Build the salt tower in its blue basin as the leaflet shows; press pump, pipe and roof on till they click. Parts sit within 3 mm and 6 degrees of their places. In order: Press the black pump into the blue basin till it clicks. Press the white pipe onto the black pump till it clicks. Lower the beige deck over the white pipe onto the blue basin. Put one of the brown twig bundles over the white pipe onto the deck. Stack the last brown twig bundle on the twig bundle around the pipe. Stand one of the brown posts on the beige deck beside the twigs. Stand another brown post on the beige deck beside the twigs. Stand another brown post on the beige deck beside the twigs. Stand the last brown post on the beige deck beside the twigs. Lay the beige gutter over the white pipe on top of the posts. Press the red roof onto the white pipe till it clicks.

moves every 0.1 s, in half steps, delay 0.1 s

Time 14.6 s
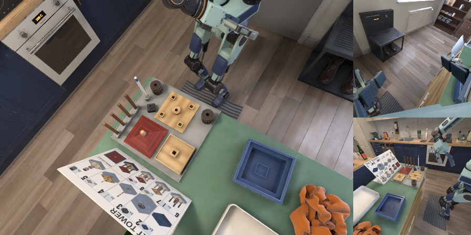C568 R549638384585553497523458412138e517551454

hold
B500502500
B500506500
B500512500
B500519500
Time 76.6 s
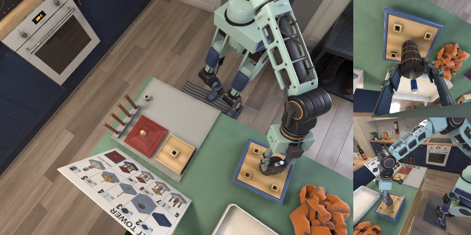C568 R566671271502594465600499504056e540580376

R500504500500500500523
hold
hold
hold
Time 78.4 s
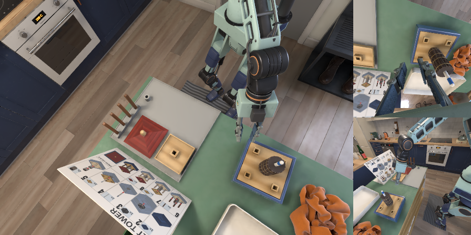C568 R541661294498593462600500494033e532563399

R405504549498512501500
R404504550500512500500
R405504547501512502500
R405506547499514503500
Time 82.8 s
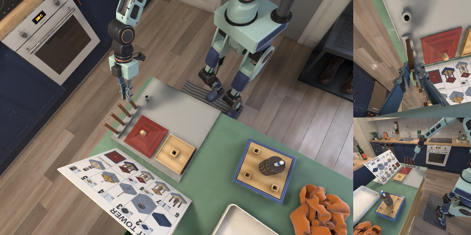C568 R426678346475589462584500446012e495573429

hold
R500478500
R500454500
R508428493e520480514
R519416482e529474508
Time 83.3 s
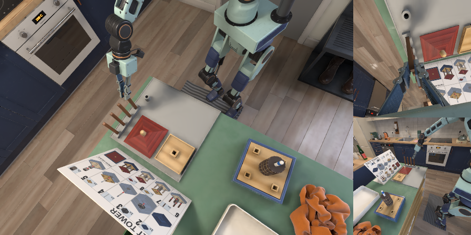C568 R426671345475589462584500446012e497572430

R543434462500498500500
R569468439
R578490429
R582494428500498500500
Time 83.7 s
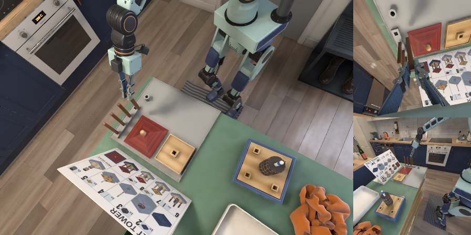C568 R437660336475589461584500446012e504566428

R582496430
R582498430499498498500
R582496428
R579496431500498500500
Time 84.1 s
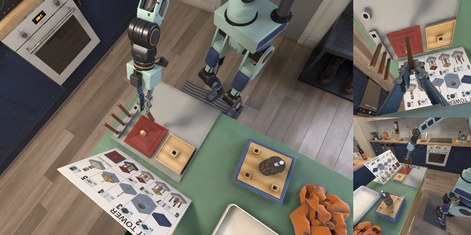C568 R455659320476589461585499447012e511564420

R580496430
R582496428500498500500
R580496429
R580496430500498500500
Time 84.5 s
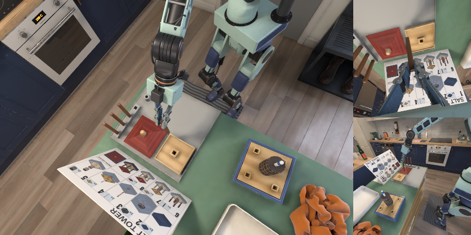C568 R473658305477589461586499449012e518564410

R580496430e520512456
R583496427498498501500
R583496427
R582496430500496500500
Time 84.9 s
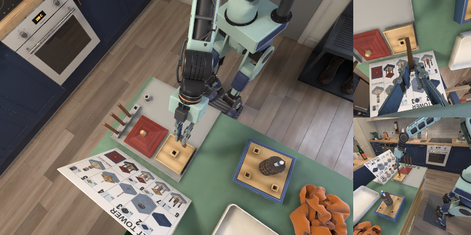C568 R491657290478589460586499449012e523566400

R584496435
R585496437
R590496440497498499500
R592496443
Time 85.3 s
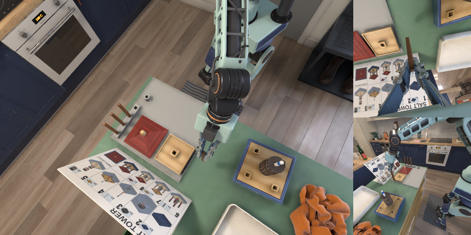C568 R510656276479589460587499451012e529571389

R591496448498498501500
R596496448
R595496453500498500500
R601496457
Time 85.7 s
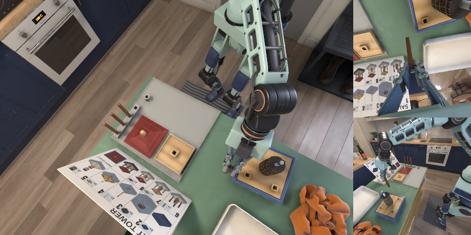C568 R530655265479589460588499452012e538576380

R599496462
R600496464498498501500
R603496467
R603498471500498500500
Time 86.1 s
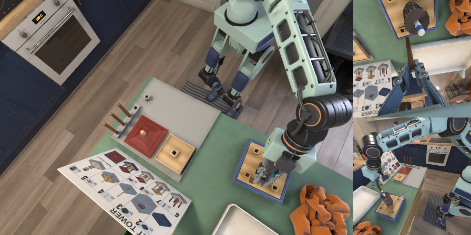C568 R552654257480589460588499453012e549583372

R601498472
R589504474498498501500
R558516484498498501500
R531526492
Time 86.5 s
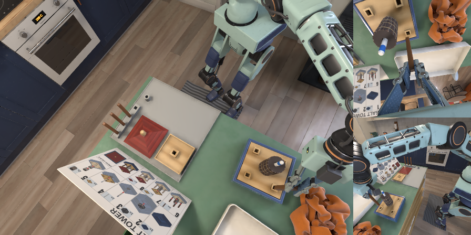C568 R573655252480589460589499454012e562593365

R509526496499498498500
R502520499
R500510500
hold
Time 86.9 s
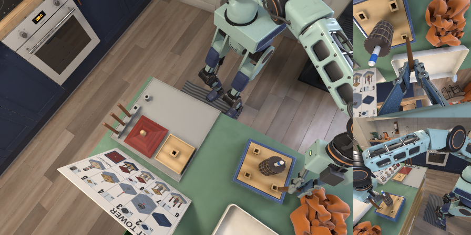C568 R575660251481589459589498455012e564595364

hold
hold
R496500501
R493502505
R491504505e485494501
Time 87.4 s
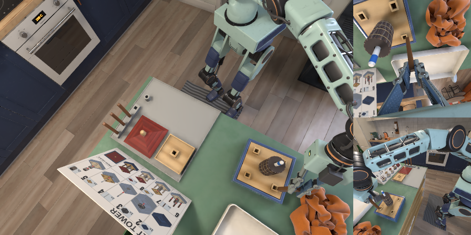C568 R574660251481589459589498455012e564595364

R491504505
R491504505
R493502505
R497506503
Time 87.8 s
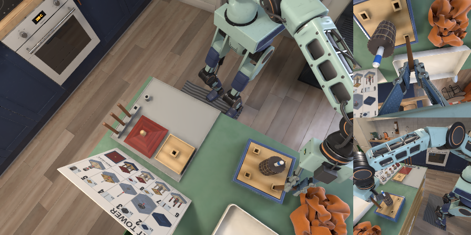C568 R572661252481589459589498455012e561593365

R499512503
R500512500
R500510500
R502512499
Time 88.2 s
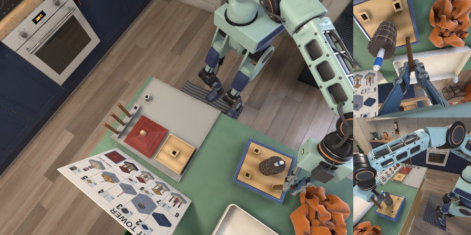C568 R572663253481589460589498455012e561593365

R500512500
R500510500
R500510500
R500512500
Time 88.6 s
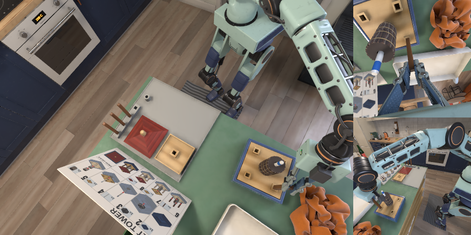C568 R572665252481589460589498455012e561593365

R500512500
hold
hold
R500504500500500500519
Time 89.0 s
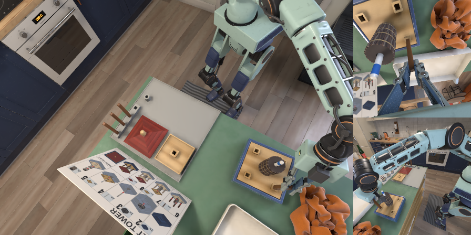C568 R572667253481589459589498455012e561594364

hold
hold
hold
hold
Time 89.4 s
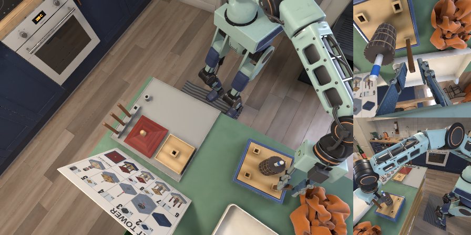C568 R572668252481589459589498455031e561594365

hold
hold
hold
hold
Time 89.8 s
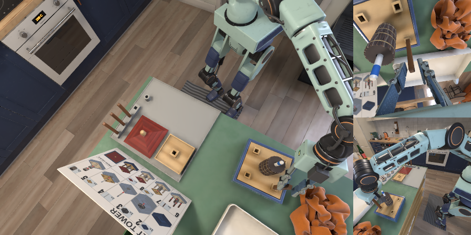C568 R572668253481589459589498455031e561594365

hold
R500480500
R496456501502500499505
R483434511
R462430523
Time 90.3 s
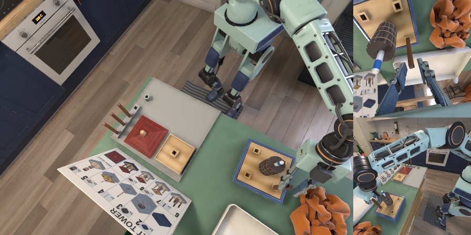C568 R572663253481590460589498455032e561593365

R435450538500502500497
R418476549
R409494552502502499500
R409496552
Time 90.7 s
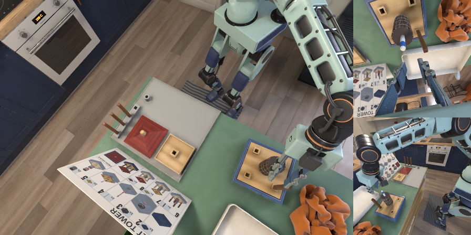C568 R560652260481589460589498454033e553581373

R409498554502502499500
R409498554502502499500
R411498553
R411498553504502499500e457476544
